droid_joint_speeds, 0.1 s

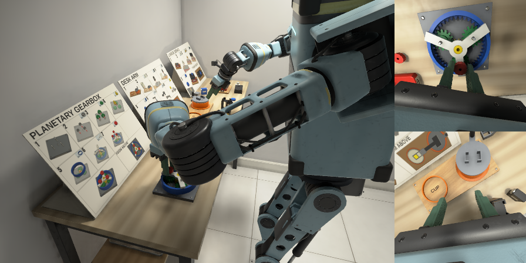R joints 33 71 -46 122 -143 72 71, 407 -395 123, 46 -16 -87, -34 -94 -1, 60. L joints 70 34 -86 95 -112 81 -138, 427 163 59, -2 0 -100, 34 94 -1, 24. Torso joints 518. Base. Camera 160 769 576, 23 -84 -49, -96 -27 0

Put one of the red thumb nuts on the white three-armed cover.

[0.00, 0.00, 0.00, 0.00, 0.00, 0.00, 0.00, 0.46, 0.07, 0.00, -0.10, 0.00, 0.05, -0.06, -0.86, 0.90, 0.000, 0.000, 0.000, 0.00]
